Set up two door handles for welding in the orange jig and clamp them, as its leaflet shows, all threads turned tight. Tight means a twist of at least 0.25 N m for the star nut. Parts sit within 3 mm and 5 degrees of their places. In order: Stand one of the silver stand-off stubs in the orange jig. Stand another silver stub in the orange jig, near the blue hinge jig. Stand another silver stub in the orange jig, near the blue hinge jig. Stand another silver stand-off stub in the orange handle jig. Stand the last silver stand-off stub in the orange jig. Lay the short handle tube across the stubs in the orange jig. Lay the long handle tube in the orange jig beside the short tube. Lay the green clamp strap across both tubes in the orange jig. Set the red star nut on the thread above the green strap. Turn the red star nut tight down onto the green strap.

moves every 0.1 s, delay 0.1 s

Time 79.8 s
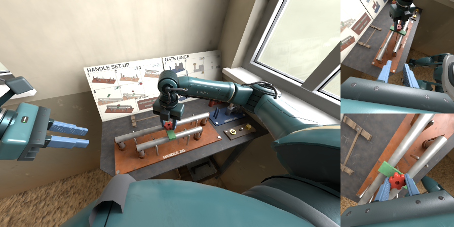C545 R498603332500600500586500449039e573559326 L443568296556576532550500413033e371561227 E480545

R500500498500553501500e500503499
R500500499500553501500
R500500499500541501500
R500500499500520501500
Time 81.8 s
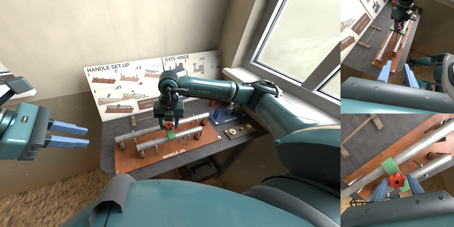C545 R498603331500600500599500512052e573558326 L443568296556576532550500413033e371561227 E480545

R500500500500447500500
R500500500500446500500
R500500500500447500500e500491502
R500499500500447500500
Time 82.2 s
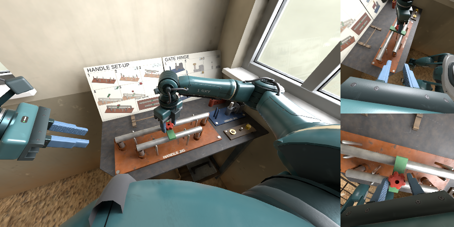C545 R498603331500600499561500580052e573556327 L443568296556576532550500413033e371561227 E480545

R500499500500447500500
R500500500500446500500
R500501500500446500500
R500500500500447500500
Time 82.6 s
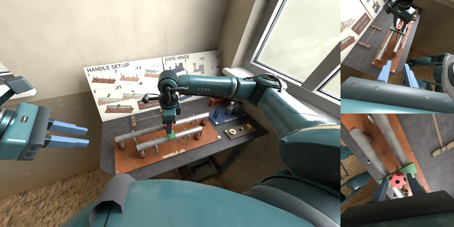C545 R498603331501600500485500599052e573553327 L443567296556576532550500413033e371561227 E480545

R500499500500447500500
R500500500500447500500
R500500500500447500500
R500500500500446500500
